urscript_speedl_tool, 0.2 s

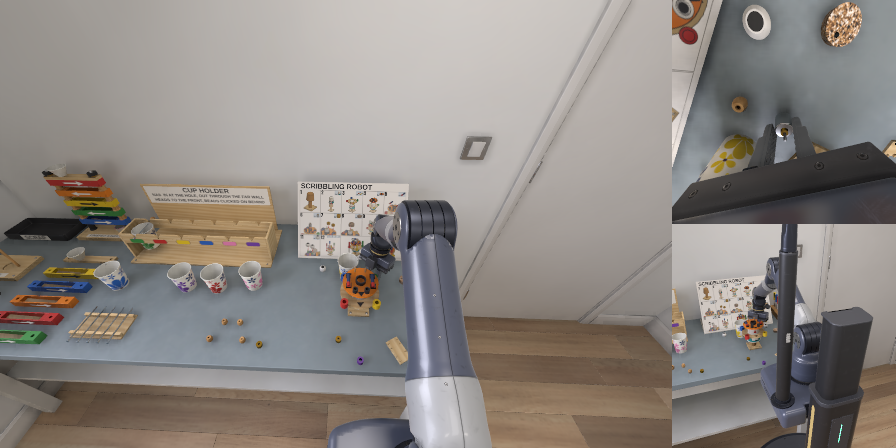R 127 739 569, -13 98 -15, 75 0 -67, 25. Base. Camera 1528, 0 65 76, 100 0 0

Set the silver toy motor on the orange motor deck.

speedl(in_tool([0.000, 0.000, 0.000, 0.00, 0.00, 0.00]), a=5)
rq_move(255)
set_base([0.000, 0.000, 0.00])
